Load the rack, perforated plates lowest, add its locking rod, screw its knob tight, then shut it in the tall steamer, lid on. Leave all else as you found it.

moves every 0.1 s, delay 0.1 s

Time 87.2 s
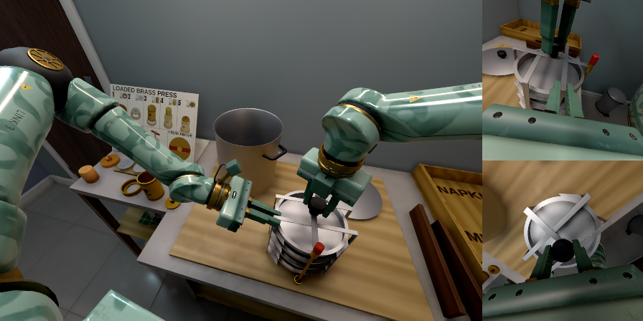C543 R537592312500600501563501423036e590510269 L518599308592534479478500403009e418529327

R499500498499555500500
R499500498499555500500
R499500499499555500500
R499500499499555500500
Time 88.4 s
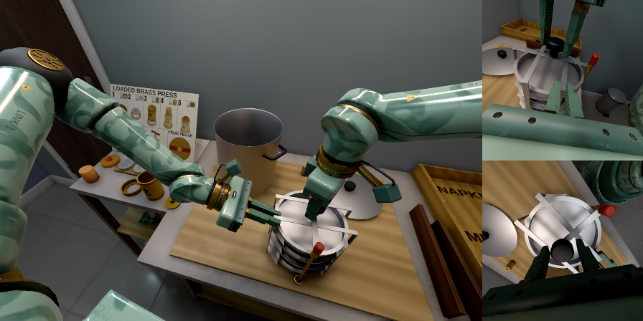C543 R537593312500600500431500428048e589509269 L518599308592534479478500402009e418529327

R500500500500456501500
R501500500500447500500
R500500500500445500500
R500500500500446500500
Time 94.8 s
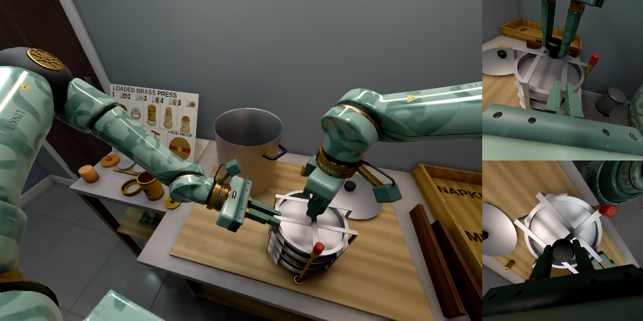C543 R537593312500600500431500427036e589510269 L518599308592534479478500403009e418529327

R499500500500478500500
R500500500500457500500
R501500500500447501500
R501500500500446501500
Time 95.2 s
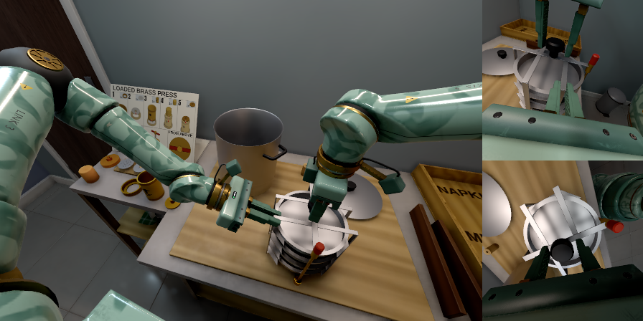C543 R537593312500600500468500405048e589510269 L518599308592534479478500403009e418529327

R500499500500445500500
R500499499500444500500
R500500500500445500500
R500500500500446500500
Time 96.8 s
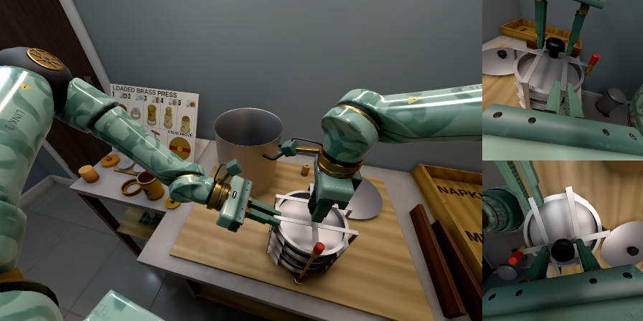C543 R537593312500600500513500599048e590511269 L518599308592534479478500402009e418529327

R500500500500446500500
R500500500500445500500
R500500500500446500500
R500500500499445500500
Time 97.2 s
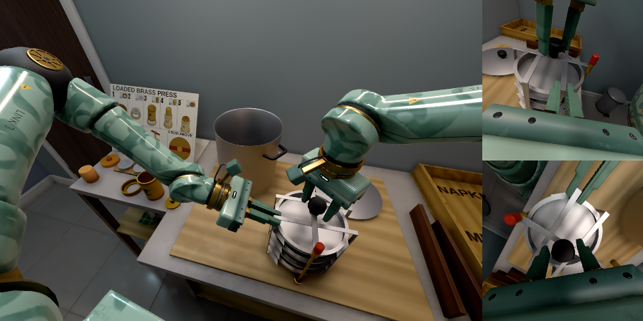C543 R537593311500600501436500577048e590511269 L518599308592534479478500402009e418529327

R500499500499445500500
R500499500500445501500
R500500499500445501500e499497499
R500500499500449500460
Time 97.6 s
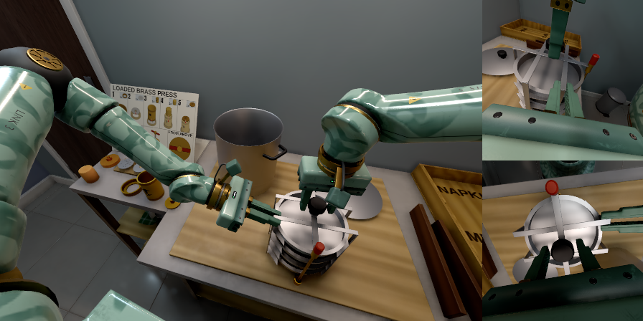C543 R537593312499600500400499504048e590511269 L518599308592534479478500402009e418529327

R500500500500467500460
R500499500500490500460
R499500500500519500490
R499500500500543500490
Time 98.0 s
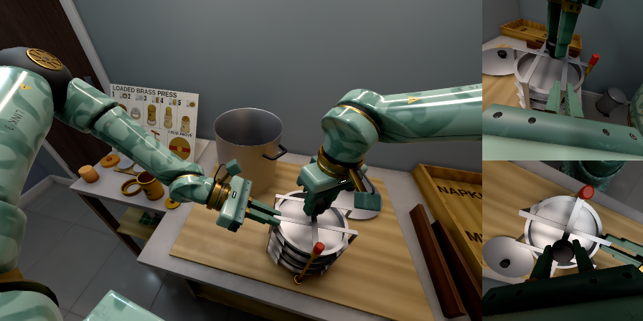C543 R537593311500600500405500470036e590511269 L518599308592534479478500402009e417529327

R500500500500554500490
R500500500500555500500
R500500500500554499500
R500500500500555499500
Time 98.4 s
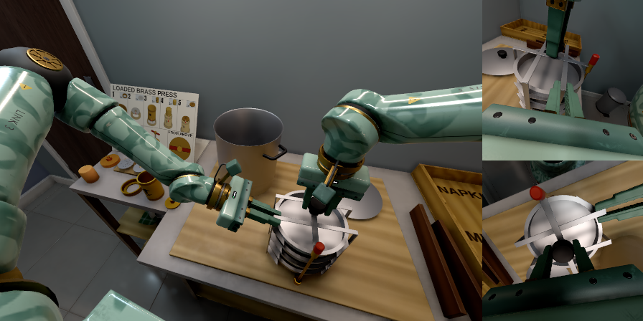C543 R537593312499600500411499546036e590511269 L519599308592534479478500402009e418529327

R500500500500555499500
R501500499500554499500
R501500499500555499500e497496500
R501500499499554499500
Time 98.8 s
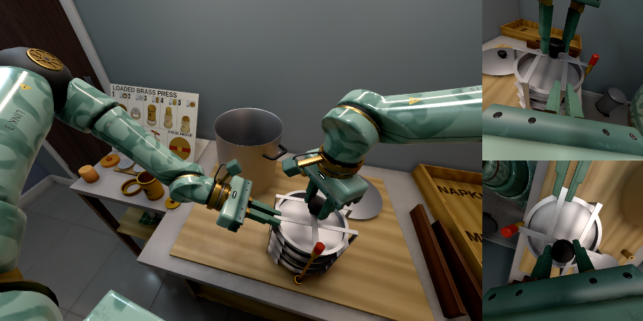C543 R537593312499600501473499596036e591511269 L519599308592534479478500402009e418529327

R501500499499555499500
R501500499499555499500
R501500498499555499500
R501500498499555499500
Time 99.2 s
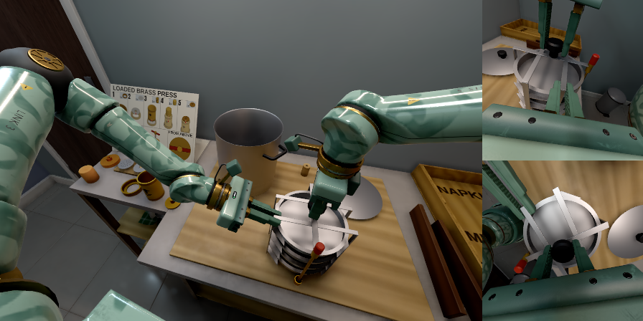C543 R537593312499600501553499585036e590511269 L519599308592534479478500402009e418529327

R501500498499554499500
R500500498499555499500
R500500498499554499500e496497501
R500500497499554500500
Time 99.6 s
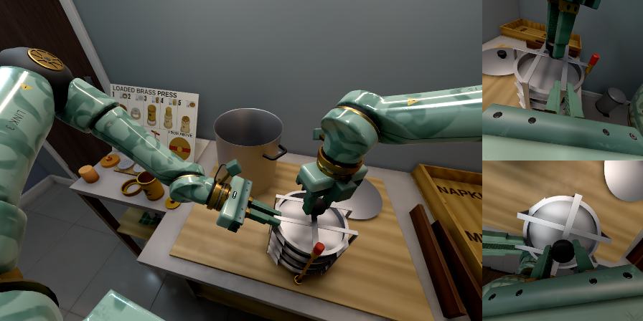C543 R537593312500600501598500519036e590511269 L518599308592534479478500403009e418529327

R500500497499555500500
R499500498499554500500
R499500498499554500500
R499500498499555500500
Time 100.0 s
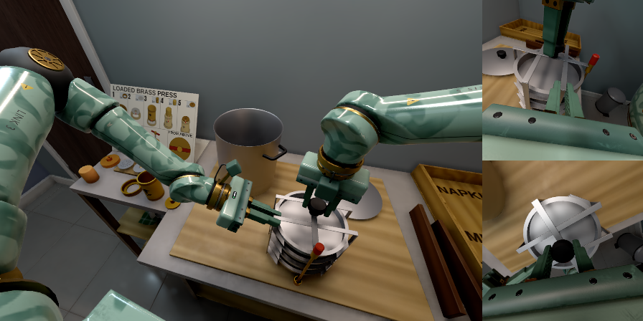C543 R537593312500600501581500441036e590511269 L518599308592534479477500403009e418529327

R499500498499555500500
R499500499499550500500e498498500
R498500499499532500500
hold
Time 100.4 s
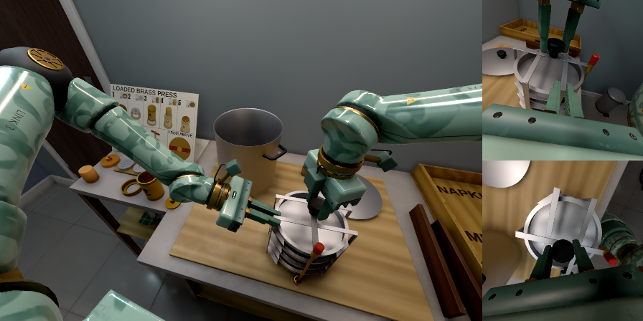C543 R537593312500600501518500402036e589510269 L518599308592534479478500403009e418529327

hold
hold
R499500499499514500500
R499500499499529500500
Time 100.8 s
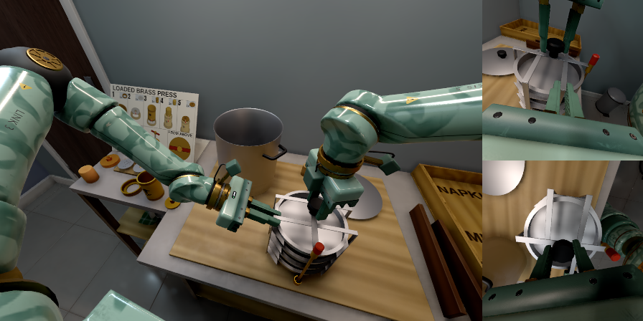C543 R537593312500600500510500401036e589510269 L518599308592534479478500403009e417529327

R499500499499534500500
R499500499500531500500
R499500499500519500500
hold
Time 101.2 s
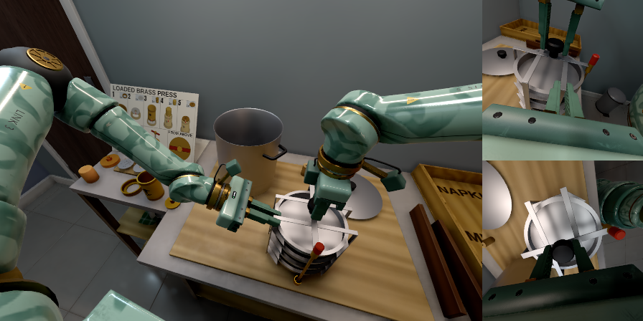C543 R537593312500600500465501406036e589510269 L518599308592534479478500403009e418529327

hold
hold
R499500500500520500500
R499500500500536500500
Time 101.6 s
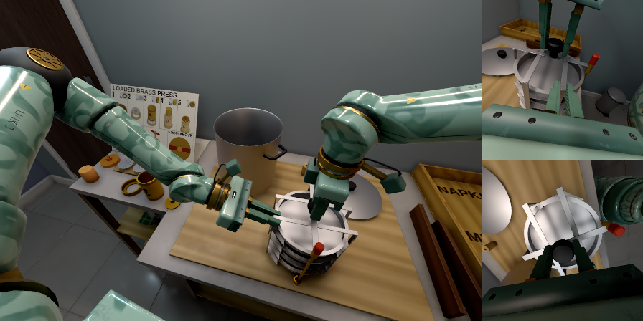C543 R537593312500600500458500409036e589510269 L518599308592534479478500403009e418529327

R499500500500526500500
hold
hold
R499500500500500500500
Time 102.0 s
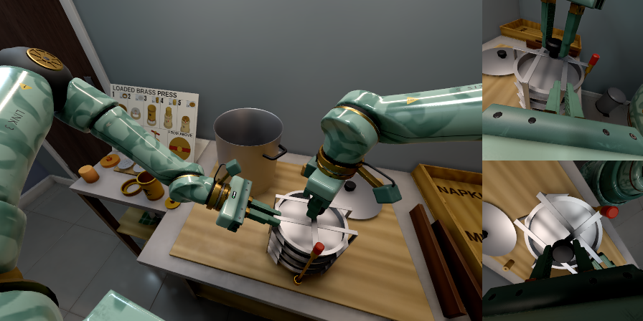C543 R537593312500600500432500426036e589510269 L518599308592534479478500403009e418529327

hold
hold
R499500500500501500512
R499500500500499500500
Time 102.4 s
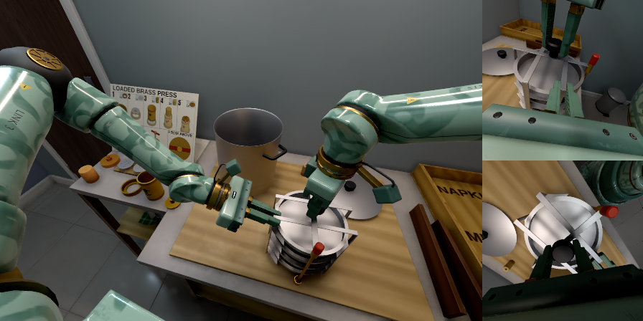C543 R537593312500600500432500427036e589510269 L518599308592534479478500403009e418529327

R499500500500480500500
R500499500500460501500
R500499500500451501500
R500500500500449500500
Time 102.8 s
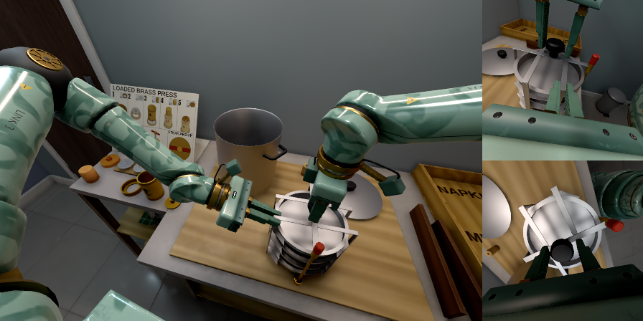C543 R537593312500600500465500407048e590510269 L518599308592534479478500403009e418529327

R500500500500450500500
R500500500500450500500
R501500500500450500500
R500500499500450500500e498497500
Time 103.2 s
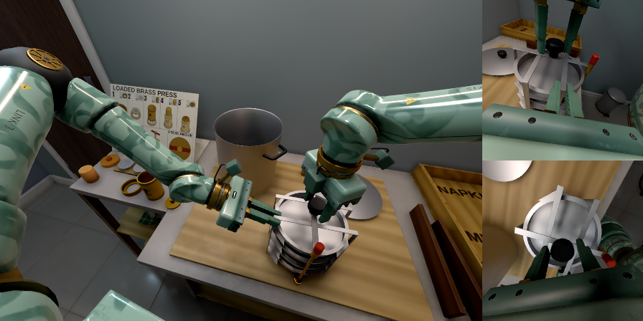C543 R537593312500600500540500408048e590511269 L518599308592534479478500402009e418529327

R500499499500450500500
R500499500500450500500
R500500500500450501500
R500500500500450501500
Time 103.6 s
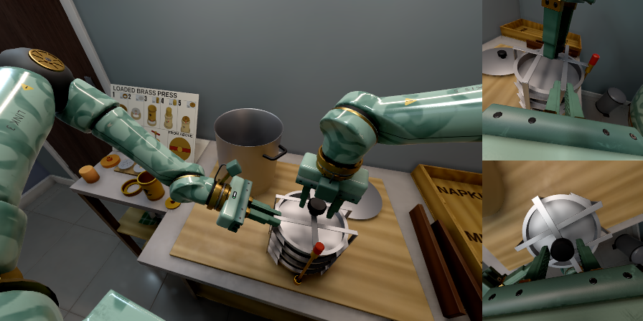C543 R537594312500600500592500461048e589511269 L519599308592534479478500402009e418529327

R500500500500450500500
R500499500500454500460
R500499500500470500460
R500500499500490500490
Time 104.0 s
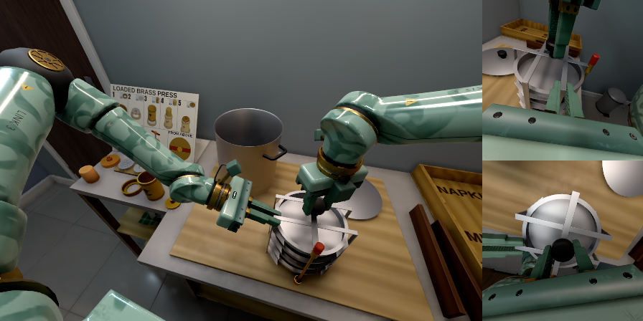C543 R537594312500600500596500529036e590511269 L518599308592534479478500402009e418529327

R500500499500516500490
R500500499500536500490
R500500499500544500500
R500500499500543500500
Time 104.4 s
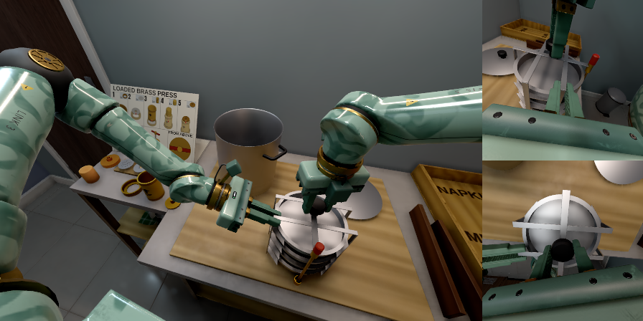C543 R537594312500600500600500499036e590511269 L518599308592534479478500402009e418529327

R500500499500526500500
R500500499500509500500
hold
hold
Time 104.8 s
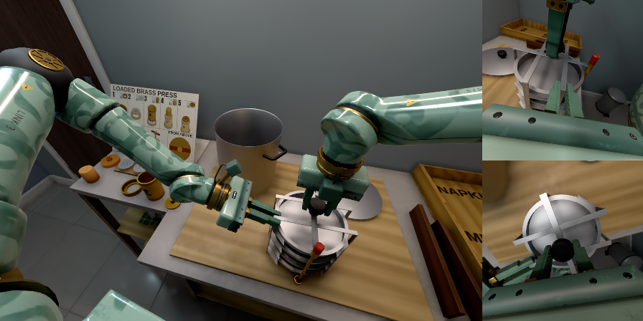C543 R537594312500600500594500466036e590512269 L519599308592534479478500403009e418529327

R500500499500519500500e497497500
R500500499500538500500
R500500499500545499500
R500500499500542499500
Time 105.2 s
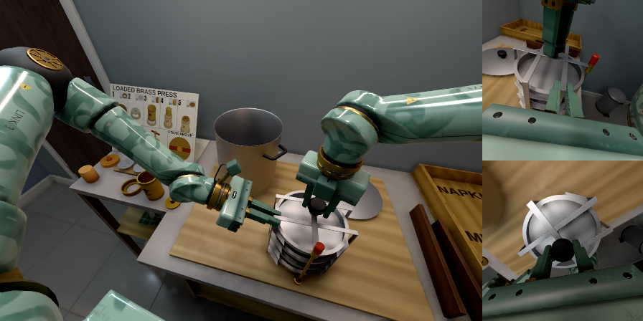C543 R537593312500600500575500434036e590510269 L519599308592534479478500403009e418529327

R500500499500526500500
hold
hold
R500500499500501499500
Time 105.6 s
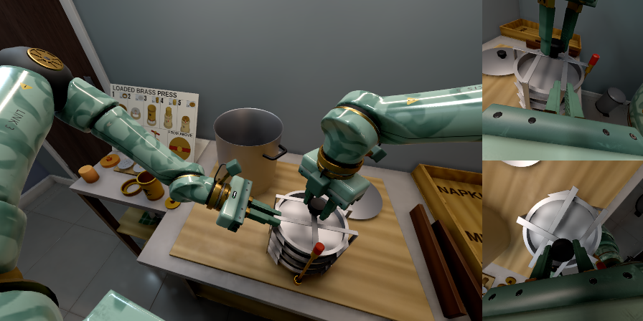C543 R537593312500600500552500414036e590510269 L518599308592534479477500403009e418529327

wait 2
R500500500500520499500
R500500500500540499500
R500500499500547499500
R500500500500545500500
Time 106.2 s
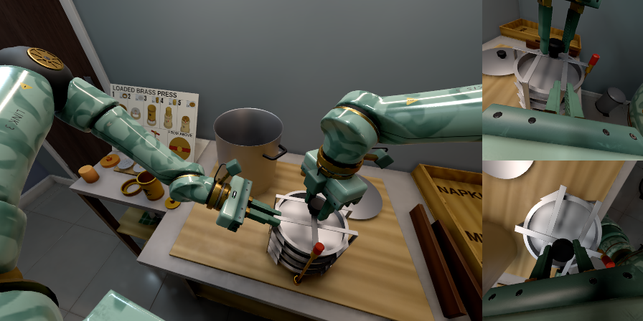C543 R537593312500600500526500403036e589510269 L518599308592534479477500403009e418529327

R500500501500532500500
R500500502500515500500
hold
hold
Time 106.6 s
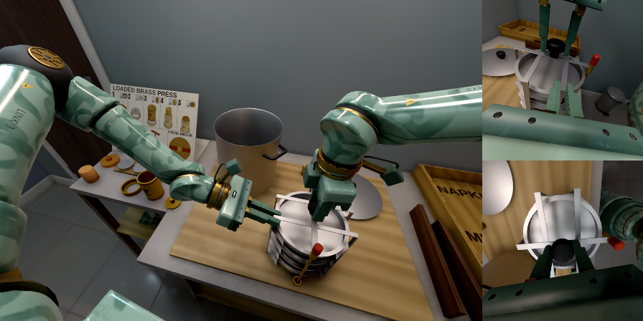C543 R537593311500600500487500401036e590511269 L518599308592534478476501403009e418528327

R500500501500503500520
hold
hold
R500499500
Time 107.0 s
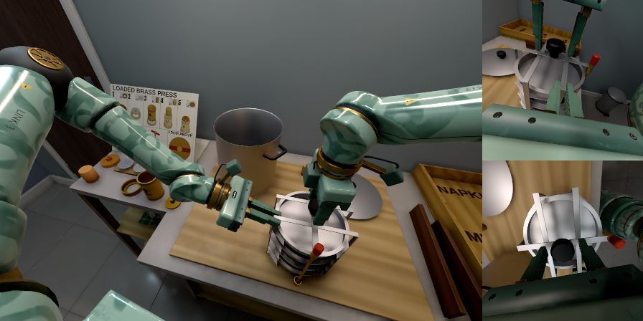C543 R537594311500600500485500401056e589511269 L519599308592534479477501403009e418529327

R500499500500492500500
R500499500500475501500
R500500500500462501500
R500500500500458500500
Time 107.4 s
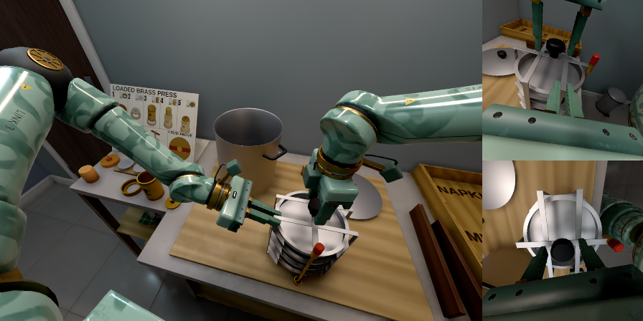C543 R537593311500600500501500400056e590511269 L519599308592534479478501403009e418529327

R500500500500458500500
R500499500500459500500e498497500
R500500500500459500500
R500500500500458500500
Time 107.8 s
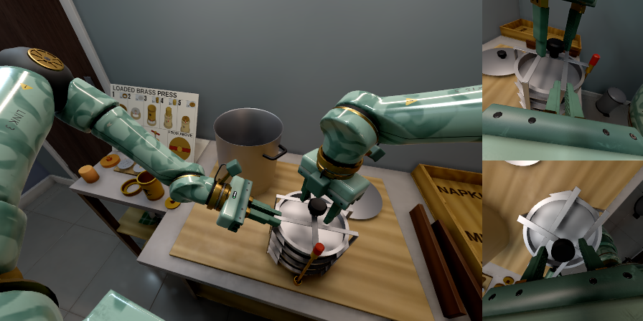C543 R537594312500600500560500420056e589511269 L519599308592534479478501403009e418529327

R500494500500468500500
R500484500500485501500
R505479503502493500500
R516480511504492499500
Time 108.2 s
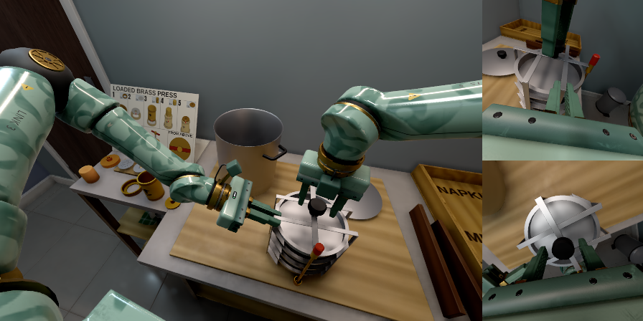C543 R537591312500600500589500454056e590509268 L519599308592534479478501403009e418529327

R526487517507488499500
R531496521509485499500
R533502523509485498500 L500500500499500501524
R533503524509484498500
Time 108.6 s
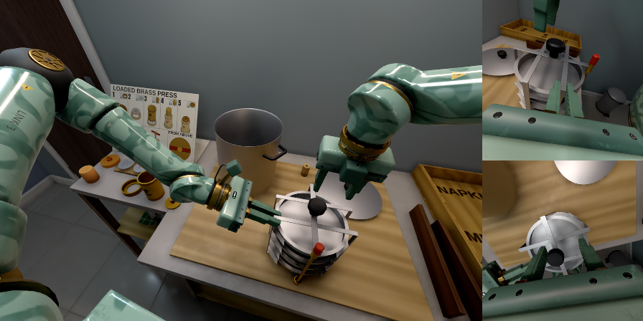C543 R547585318501600510596502470056e595507263 L519599308592534479478501403009e418529327

R533504523510484499500 L499496501500499500500
R533505522511485499500 L496489500
R535508524512485499500 L491482502500499501524
R535515525514487499500 L485477505500497504500
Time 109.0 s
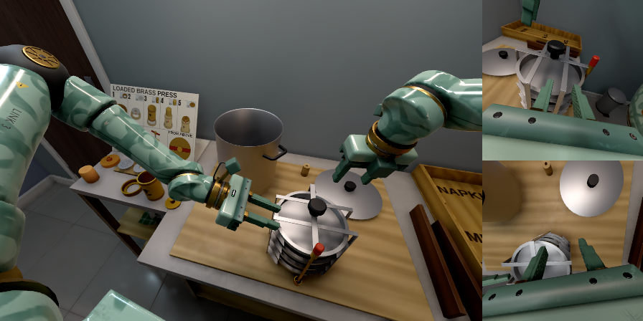C543 R562587329499597524600503495056e603511259 L518597309592534480478500402033e416527326

R535522526516490499500 L481478509500494506500
R534528525517493500500 L479483512501491509500
R532533524518496501500e517532491 L478488514501489510500
R530537523519498502500e514536493 L478490513501489510500
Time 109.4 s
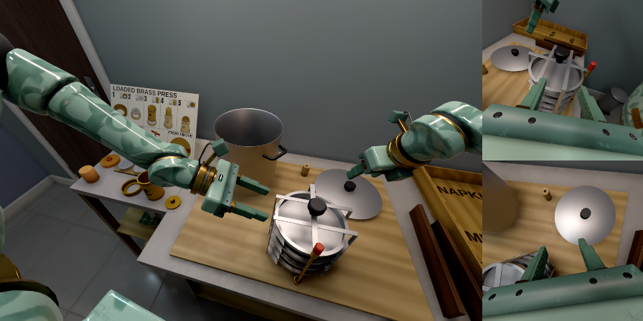C543 R578596340494589545599501512056e612522254 L510588313590542488487499401057e407517320

R529539522519499502500 L481491511501492509500
R529539521519500503500 L487493508501494507500
R525534518517501503500 L492497504500496504500
R518526513513501502500 L497499502
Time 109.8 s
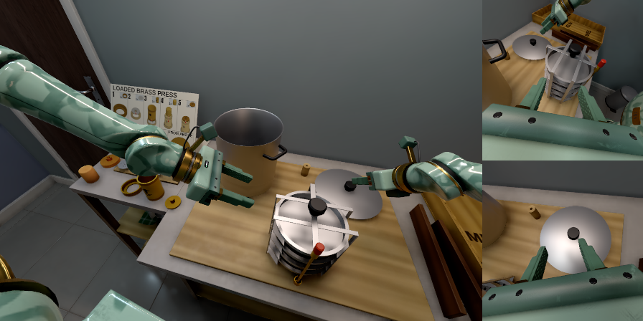C543 R591612350490574567599500514056e617539251 L502584318585553500500500400057e400509312

R510516508508500501500
hold
hold
hold
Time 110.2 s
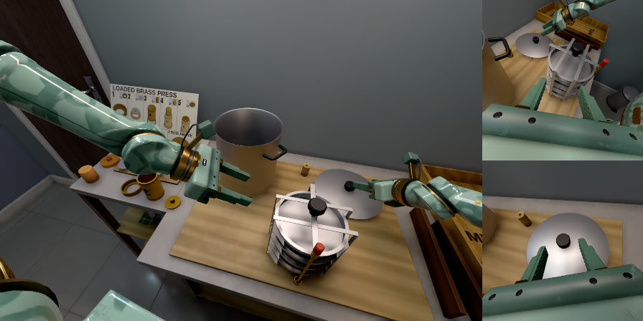C543 R596620354489565576599500514056e617550250 L501584318584554501502500400057e400507311

hold
R500500500
hold
L499499501
L496498504500498500500
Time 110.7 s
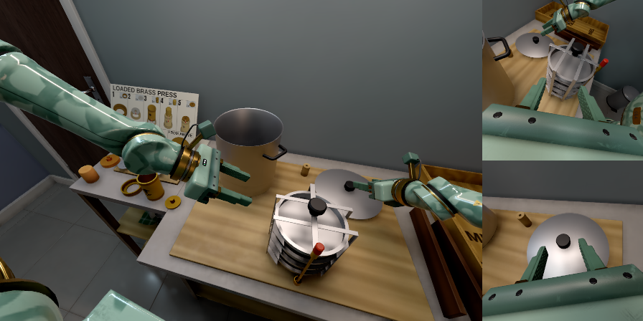C543 R596620354489565576599500514056e617550250 L501584318584554501502500400057e400507311

L492497508501497501500
L488497511501495501500
L485496514500493501500
L482494517500492501500
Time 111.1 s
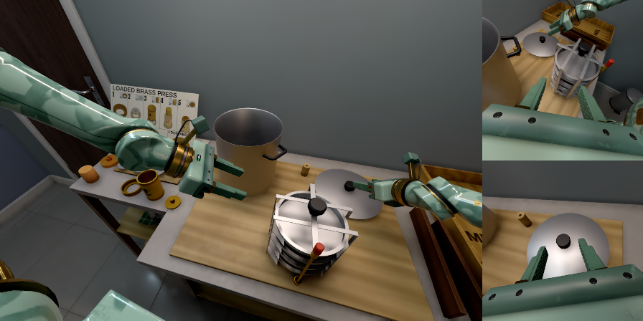C543 R596620354489565576599500514056e617550250 L497583322583555507508500400057e397508309

L478494520500491500500
L475494521500490499500
L474494520499488499500
L475495518498488499500e481506480
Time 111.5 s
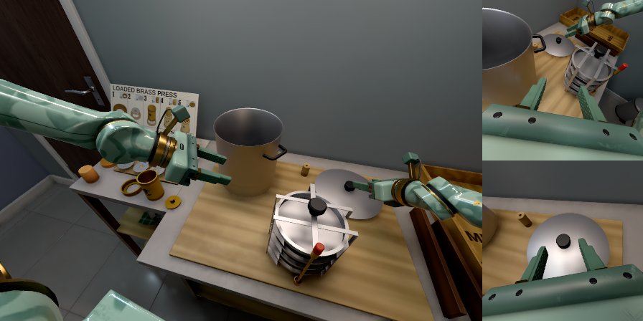C543 R596620354489565576599500514056e618550250 L487581331582555518522500402057e386512301

L476496517497488498500e474521478
L477498515496488496500e475527479
L482499512494489495500e480531483
L488501509493491494500e483536486
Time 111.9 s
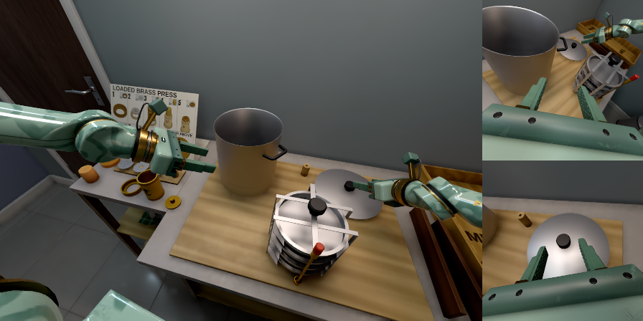C543 R596620354489564576599500514056e618550250 L477580339580552530541491409057e374523291

L496504505493493494500e488542491
L505505502492495494500e494543498
L513505499491497493500
Re500501500 L522505495491500494500e506544509
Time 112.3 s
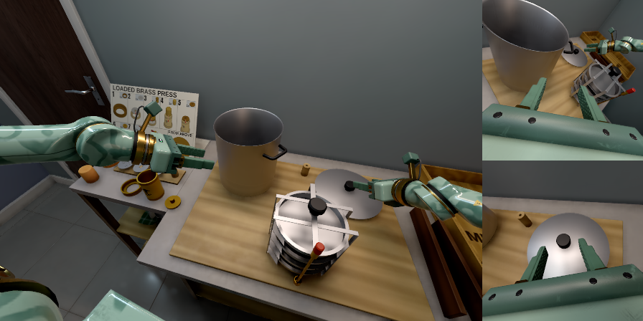C543 R596620354489565576599500514056e618550250 L477581340582548531546478414057e370537288

L530504491492503495500e512542516
L539500488493506496500e520538524
L542499485494507498500e526531528
L545497481496509500500e530524531
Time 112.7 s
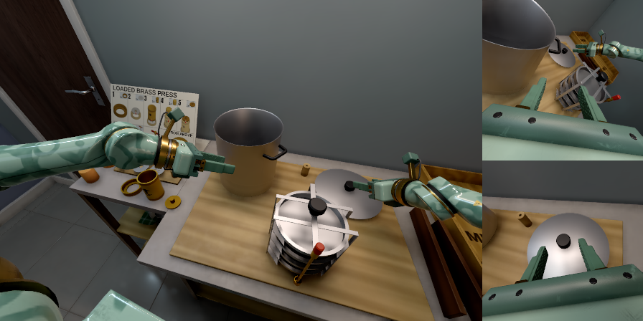C543 R596620354489565576599500514056e618551250 L491583336587546521539464415057e375556295

L546496478497510502500e534517534
L544495477499511504500e537508535
L540495476501511506500e537501533
L536496475503510507500e539493531
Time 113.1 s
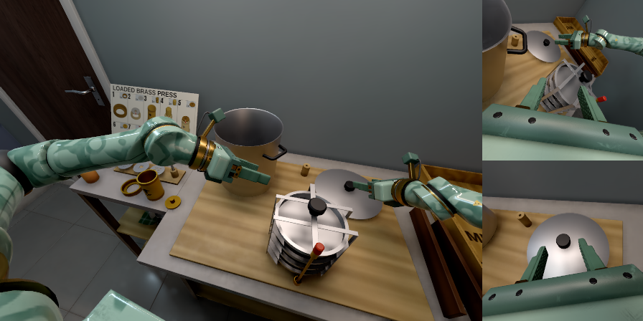C543 R596620354489565576599500514056e617551250 L511582326586550505527463411057e390563310

L532497475505509508500e539486529
L528498478506509510500e538480527
L523499481508508510500e537478522
L518500485509506510500e533475518
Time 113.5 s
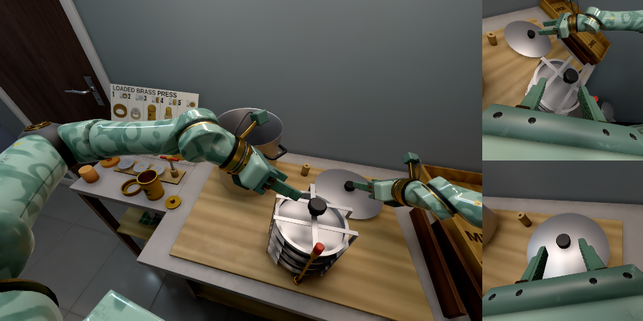C543 R596620354489565576599500514056e617551250 L525581316579561498519473405057e408558323

L513501487509504510500e531476514
L510502491508503509500e525476511
L508502493508503507500e524476507
L505502496508502507500e520479505
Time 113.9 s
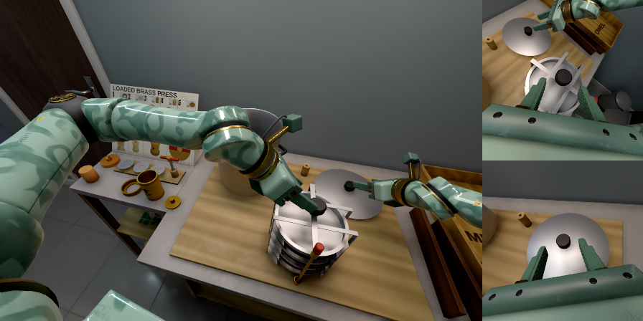C543 R596620354489565576599500514056e617551250 L530582312570572503515488402057e421547329

L503501497507501506500e517483503
L502501498505501504500
L501500499503501503500
hold
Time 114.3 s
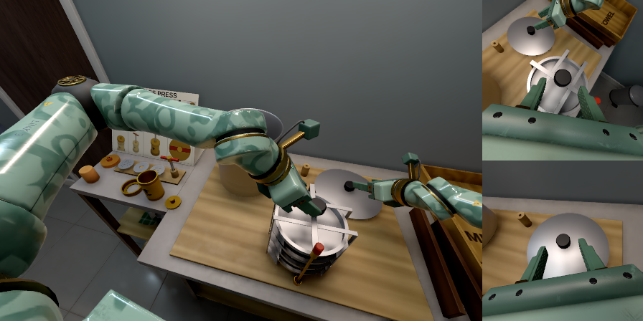C543 R596620354489565576599500514056e617551250 L532583311564576508514499401057e428541331

L500499500501500500500
hold
hold
R499506503 L505507500e506500501
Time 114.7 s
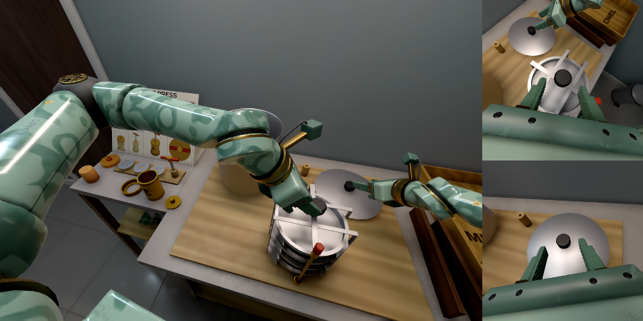C543 R596620354489565576599500514056e617551250 L532583311564577509514500401057e429540331

R498514508 L511514501e511505502
R497522514 L515519502
R497526517e480514521 L515520502
R497526517e477512523 L513517501
